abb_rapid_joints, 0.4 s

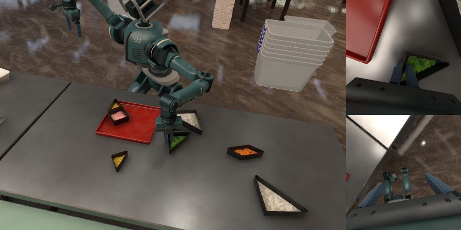R joints 151 36 -118 97 -43 99 -128, 378 -175 255, 0 0 -100, 0 -100 0, 110. L joints 109 90 -99 80 -94 102 -138, 349 617 27, -5 3 -100, -79 61 6, 14. Torso joints 256. Base. Camera 892 1172 837, -54 -54 -65, -75 66 7
T_ROB_R: MoveAbsJ [150.8,36.4,-117.6,96.6,-42.8,98.6,-128.2], vmax, fine, tool0;
T_ROB_R: g_MoveTo 110.0;
T_ROB_L: MoveAbsJ [109.0,89.8,-99.2,79.9,-94.1,101.9,-138.2], vmax, fine, tool0;
T_ROB_L: g_MoveTo 13.5;
Set_torso [256.1];
Set_base [0.0,0.0,0.0];

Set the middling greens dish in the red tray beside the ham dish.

T_ROB_L: MoveAbsJ [109.2,89.7,-98.8,79.8,-94.2,102.5,-138.2], vmax, fine, tool0;
T_ROB_L: g_MoveTo 0.4;
